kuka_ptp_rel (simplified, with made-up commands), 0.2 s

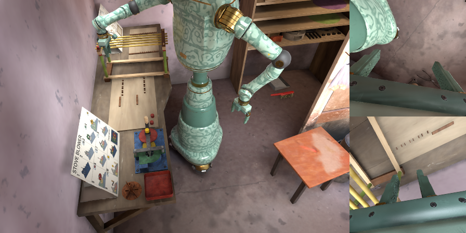R joints 40 56 -39 87 104 -115 100, 446 -420 1084, -1 3 -100, 69 72 1, 38. L joints -44 54 -38 99 6 -34 70, -22 360 797, 6 -4 -100, 8 100 -4, 110. Torso joints 536. Base. Camera 952 1034 2020, -39 -56 -73, -79 61 -4

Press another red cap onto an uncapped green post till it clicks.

R: PTP_REL {A1 -1.58, A2 -2.92, A3 -2.32, A4 3.72, A5 -2.27, A6 0.95, A7 -1.38}
